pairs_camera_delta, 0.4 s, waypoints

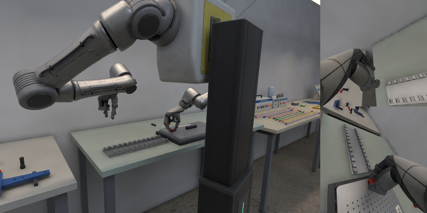R 71 134 1173, -1 98 18, -99 -4 15, 14, tips 16 33 134, 26 63 135, 7 64 136, -11 47 60. L -249 43 966, -1 98 18, 78 13 -62, 20, tips 15 -26 134, 17 -76 136, 7 -47 80, -11 -43 71. Base. Camera 1261, 2 -98 -18

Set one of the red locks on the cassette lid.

R: position x=+0 y=+9 z=+1 grip=-14 thumb thumb_x=-1 thumb_y=+17 thumb_z=-4 index index_x=-1 index_y=-5 index_z=-2 middle middle_x=-1 middle_y=-11 middle_z=-5 ring ring_x=+0 ring_y=-1 ring_z=+0 | L: position x=+0 y=+0 z=+0 grip=-1 thumb thumb_x=+0 thumb_y=+0 thumb_z=+0 index index_x=+0 index_y=+0 index_z=-1 middle middle_x=+0 middle_y=+0 middle_z=+0 ring ring_x=+0 ring_y=+0 ring_z=-1 | base forward=+0 left=+0 turn_left=+0.0
